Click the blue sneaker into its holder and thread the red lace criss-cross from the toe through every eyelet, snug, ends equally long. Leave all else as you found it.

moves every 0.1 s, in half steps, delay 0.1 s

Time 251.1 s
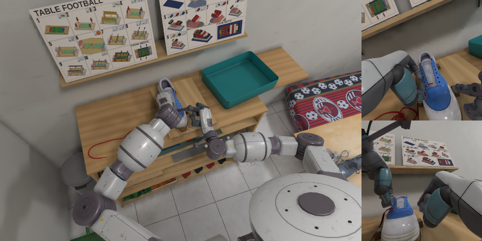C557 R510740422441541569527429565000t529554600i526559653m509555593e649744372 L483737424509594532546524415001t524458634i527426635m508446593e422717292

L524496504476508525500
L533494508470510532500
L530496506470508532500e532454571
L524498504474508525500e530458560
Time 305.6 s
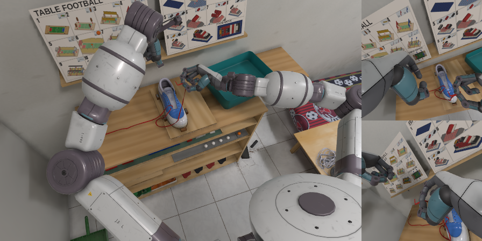C557 R499682413410534472469497595000t525550633i531563635m509556579e668678387 L474653412519598492550483415003t539453636i525414642m509446601e428651306

Lt517437458i510438473m500375497
Lt495453467i510471479
Lt492474478i505490491m501476482
Lt493494497i499508508m500502502
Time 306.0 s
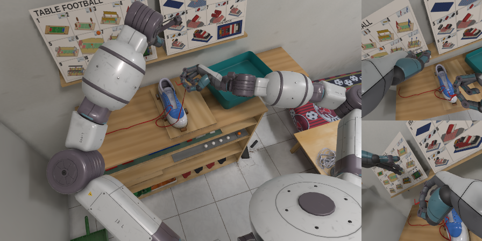C557 R499682413410534472469497595000t525550633i531563635m509556579e668678387 L474653412519598492550483415040t585382597i534327624m506316632e428651306

Lt495516512i490544531m499542525
Lt486535519i489583535m500604515
Lt472550513i494600520m502621465
Lt459554497i498568504m503585440
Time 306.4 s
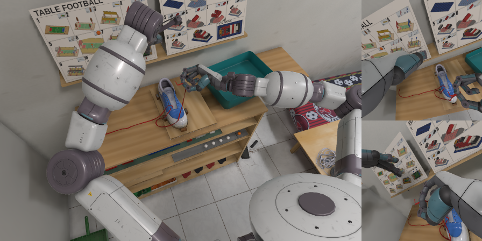C557 R499682413410534472469497595000t525550633i531563635m509556579e668678387 L474653412519598492550483415005t573389604i527366652m505361654e428651306

Lt467539492
Lt483520495
Lt492504494i501505499m500501496
Lt498502498i501505499
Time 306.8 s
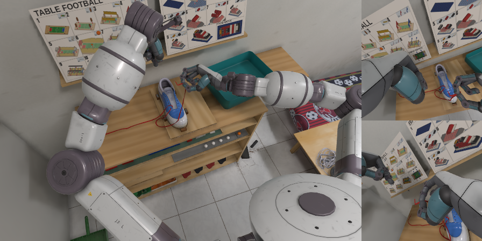C557 R499682413410534472469497595000t525550633i531563635m509556579e668678387 L474653412519598492550483415000t534444604i525433656m508445594e428651306

Lt498502498i500504499m500500499
R504512506503500491500 L501510498504502501500t498501498i500503499
R514542520511500468500 L503536499513506505500i500503499
R523568532521500448500 L504560499523510506500t499499498
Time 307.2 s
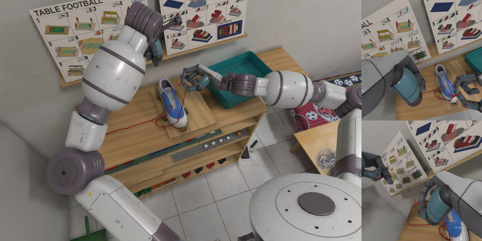C557 R499683413411536473469497595000t525550633i531563635m509556579e668677387 L474653412519598492549484415000t532446602i525438654m508446593e427652306

R526578535525500441500e478422503 L503572497528510506500t499499498i500502499
R524578534525500441500e470436506 L503572497528510506500e461558454
R520574528521500446500e463452508 L504572499525510507500t499500499e466554454
R515568524518502455500e458468510 L506570500525512507500i500501500e469556455
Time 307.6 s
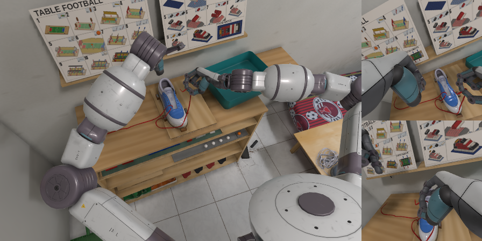C557 R505700420432570481467493594000t525550633i531563635m509556579e665663387 L475667412514599509544502410000t530445600i526441653m508446593e419664298

R508562520513502469500e462484510 L506572500528512506500i500499501e472560454
R503558516511500476500e469494510 L504572499528512506500i500500501e470560447
R500554513509500480500 L505572498528510506500
R498554512509500480500 L505574498526510505500
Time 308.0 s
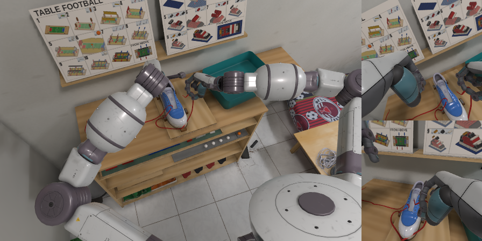C557 R508714425451587489466492594000t525550633i531563635m509556579e658659389 L476681413510596527536522409000t530446600i526440654m508446593e413675288

R498554512507500481500 L505574498525512507500i500501500
R498554512507500481500e464500511 L503574499527512508500i500500501
R498556512507500481500e462498510 L504574499528510506500e489558454
R498554512509500480500e462500510 L504574499528510506500e493560455
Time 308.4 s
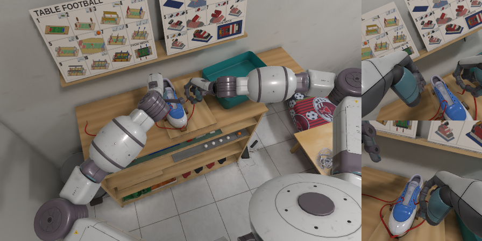C557 R509726428464593494465492593000t525550633i531563635m509556579e652660391 L477696414508590544527540413000t530446600i526440654m508446593e410688278

R499554510509500480500e461504509 L504574499528512506500e497562456
R499546510508502484500e467504509 L504576499525512507500e498566457
R498526506 L504576499525510507500e503570461
L504564499523510506500e506564466
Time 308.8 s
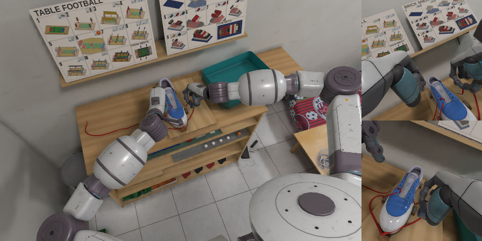C557 R509737430476597500464492593000t525550633i531563635m509556579e644661393 L478711414508580559518557420000t530446600i526440654m508446593e408701269

L504536499514506503500e505538481
hold
hold
hold
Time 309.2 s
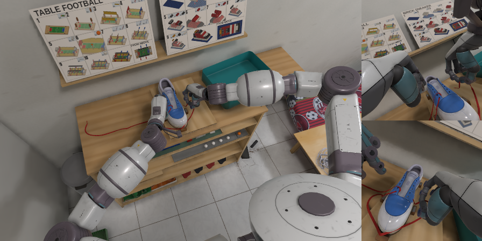C557 R509738430477597500464491593000t525550633i531563635m509556579e643661393 L479719414509573567513566426000t530446600i526440654m508446593e409709265

hold
R500500500
L499500502
hold
hold
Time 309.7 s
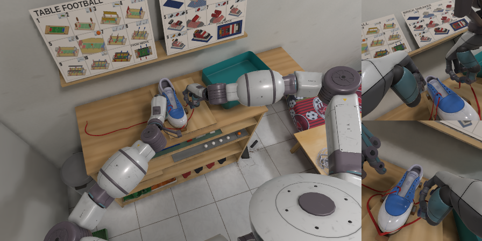C557 R509738430477597500464491593000t525550633i531563635m509556579e643661393 L479719414509574567513566426000t530446600i526440654m508446593e409709265

hold
R497462480500500506500
R495426462500500513500e520474490
R493404453499502515500e526464488
R492406450498502516500e526468488
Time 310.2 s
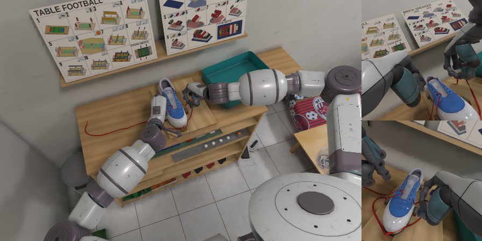C557 R508730427473596500464490593000t525550633i531563635m509556579e646658393 L479719415509574567513566426000t530446600i526440654m508446593e409709265

R489402454495502520500e526474488
R490404456492500523500e530480487
R490398456491500526500e533482486
R488392457487500529500e534486487
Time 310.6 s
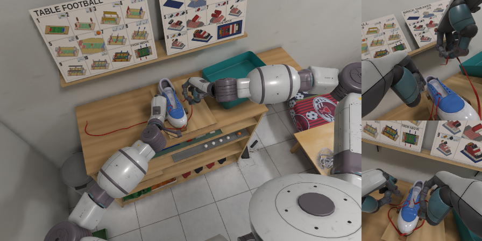C557 R506710417460592498467487594000t525550633i531563635m509556579e652653390 L479719414509574567513566426000t530446600i526440654m508446593e409709265

R488392462487500531500e530490487
R488390468487498531500e530490487
R489390477488498528500e521486488
R490388488490500522500e510480491
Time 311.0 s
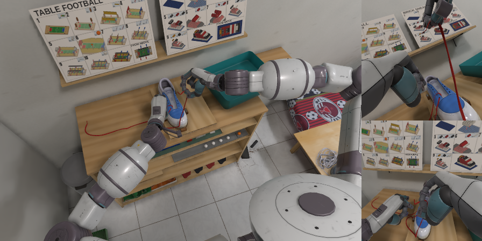C557 R502686408441580491470488595000t525550633i531563635m509556579e658650387 L479719414509574567513566426000t530446600i526440654m508446593e409709265

R490388499491500518500e505474491
R492388506494498517500e501470490
R494386511495500515500e501468490
R495386513493500513500e496472492
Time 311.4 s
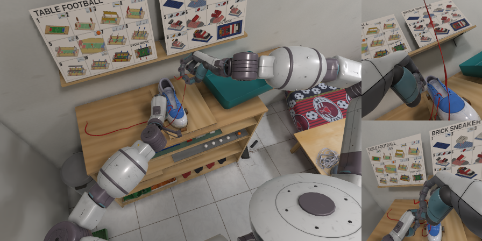C557 R500662407430570486471490595000t525550633i531563635m509556579e660644385 L479719415509574567513566426000t530446600i526440654m508446593e409709265

R495384515495500515500e492472493
R495388515495500515500e489474494
R495386513495500515500e485472495
R495394513495500513500e482474496
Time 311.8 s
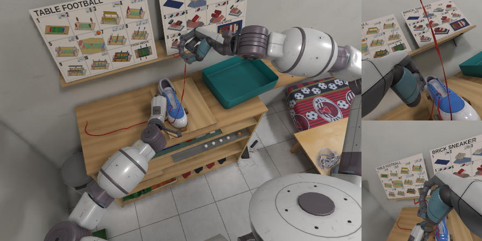C557 R498638410424562483472491596000t525550633i531563635m509556579e658638383 L479719415509574567513566426000t530446600i526440654m508446593e409709265

R495432507497500509500
hold
R499500502
hold
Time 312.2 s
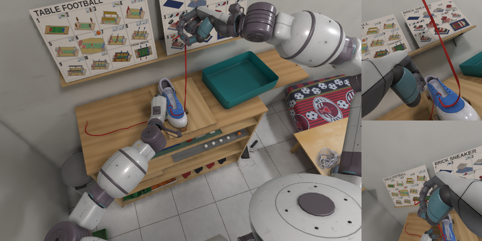C557 R497622411420557482472492596000t525550633i531563635m509556579e656635383 L479719414509574567513566426000t530446600i526440654m508446593e409709265

hold
hold
R500502500
hold
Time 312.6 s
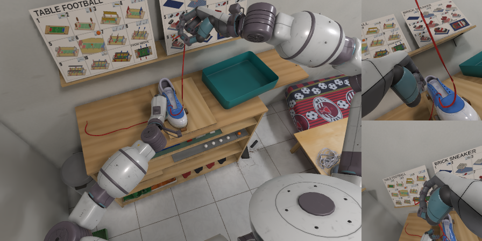C557 R497623412420557482473492596000t525550633i531563635m509556579e656635383 L479719415509574567513566426000t530446600i526440654m508446593e409709265

hold
hold
hold
hold
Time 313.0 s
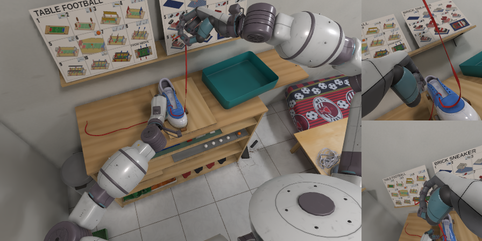C557 R497623412420557482473492596000t525550633i531563635m509556579e656635383 L479719415509574567513566426000t530446600i526440654m508446593e409709265

hold
hold
hold
hold
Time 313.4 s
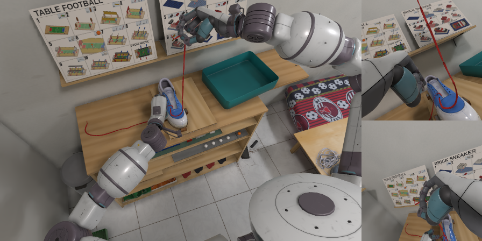C557 R497623412420557482473492596000t525550633i531563635m509556579e656635383 L479719415509574567513566426000t530446600i526440654m508446593e409709265

hold
R553504525501500496500
R604508548502500494500e580528480
R636510564502500494500e597536471
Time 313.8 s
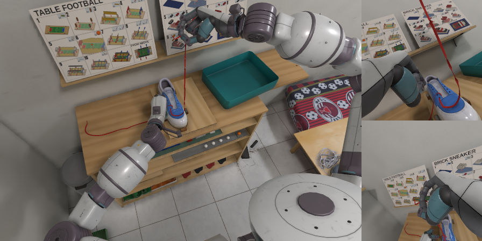C557 R500623413420558482472492596000t525550633i531563635m509556579e658636383 L478719414509574567514566426000t530446600i526440654m508446593e409709265

R635510561502500494500e589538470
R624518557503500492500e580542471
R608526554503500492500e570538472
R586546544503500491500e555536477
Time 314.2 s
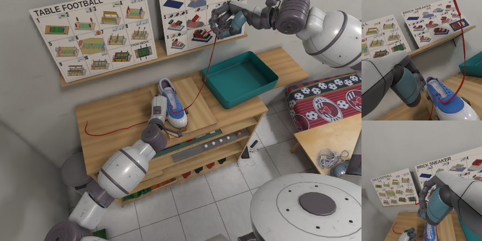C557 R528626426423561484473491596000t525550633i531563635m509556579e677644377 L479719415509574567513566426000t530446600i526440654m508446593e409709265

R564566534504500489500e542536483
R535592521505500487500e529532489
R510612512505500485500e519528494
R494622506506500483500e511526500
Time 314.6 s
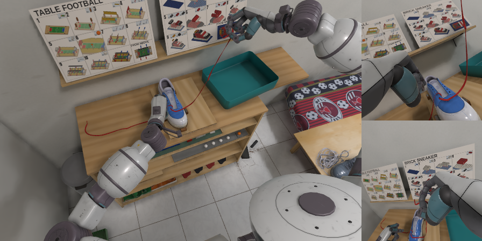C557 R543640433427567485472490596000t525550633i531563635m509556579e687652373 L479719414509574567513566426000t530446600i526440654m508446593e409709265

R490630503506500483500e505530504
R489630502505500485500e505530504
R489630502505500485500e497526508
R482622502508500484500e489526513
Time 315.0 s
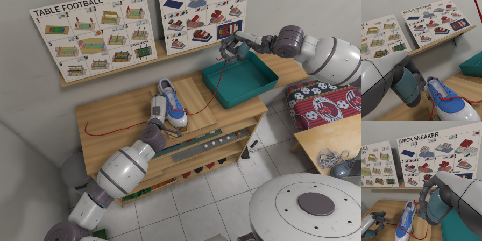C557 R542667434435575488471490595000t525550633i531563635m509556579e689658373 L479719414509574567514566426000t530446600i526440654m508446593e409709265

R475616499508500484500e481524519
R467610499506500483500e468518525
R458600498507500481500e458510529
R454596498509500480500e447512534
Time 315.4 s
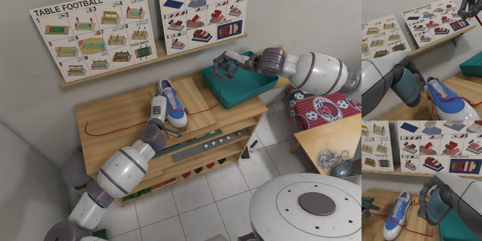C557 R537692434445583492469488594000t525550633i531563635m509556579e685662377 L479719415509574567513566426000t530446600i526440654m508446593e409709265

R450588497509500480500e442510537
R451586495509500482500e435508534
R449576494509500482500
R451570493507498481500
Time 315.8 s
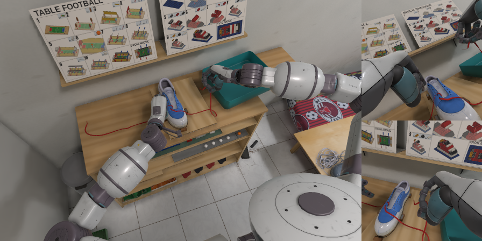C557 R528711434457590497467487594000t525550633i531563635m509556579e673665384 L479719415509574567513566426000t530446600i526440654m508446593e409709265

R451562493504494482500
R453552494502490482500
R456544493502488484500e439496521
R457538491504488484500e438490518
